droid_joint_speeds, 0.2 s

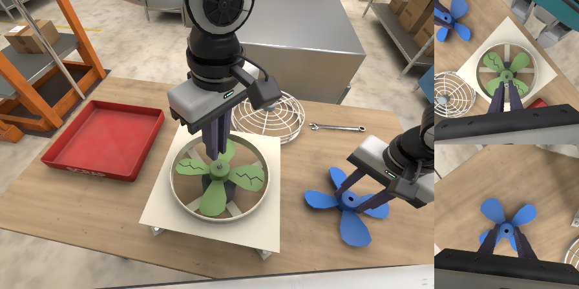R joints 101 84 -115 134 -99 79 -74, 301 -332 36, 0 0 -100, 81 58 0, 42. L joints 123 7 -111 101 121 -71 121, 371 -19 169, 0 0 -100, -63 77 0, 12. Torso joints 330. Base. Head -4 53. Camera 144 -5 490, 60 -4 -80, -7 -100 0

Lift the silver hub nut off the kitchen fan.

[0.00, 0.00, 0.00, 0.00, 0.00, 0.00, 0.00, 0.82, -0.08, 0.13, -0.04, -0.18, -0.05, -0.11, -0.26, 0.94, 0.000, 0.000, 0.000, 0.00, 0.00, 0.00]
